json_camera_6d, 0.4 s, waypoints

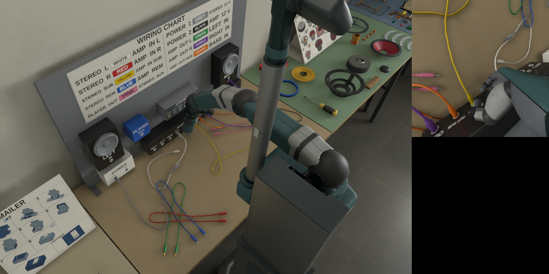R -64 -62 1685, 12 -10 99, -46 88 14, 11, tips 18 28 106, 17 65 108, 6 44 74. Base. Camera 1326, 0 -64 -77
{"arm": {"position": [-0.064, -0.062, 1.685], "rotation": [0.882, 0.467, -0.060, -0.455, 0.879, 0.141], "gripper": 0.011, "thumb": [0.018, 0.028, 0.106], "index": [0.017, 0.065, 0.108], "middle": [0.006, 0.044, 0.074]}, "base": [0.000, 0.000, 0.000]}

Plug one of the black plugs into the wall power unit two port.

{"arm": {"position": [0.013, -0.074, 1.684], "rotation": [0.578, 0.787, -0.215, -0.749, 0.617, 0.244], "gripper": 0.011, "thumb": [0.018, 0.028, 0.107], "index": [0.017, 0.065, 0.108], "middle": [0.006, 0.043, 0.074]}, "base": [0.000, 0.000, 0.000]}
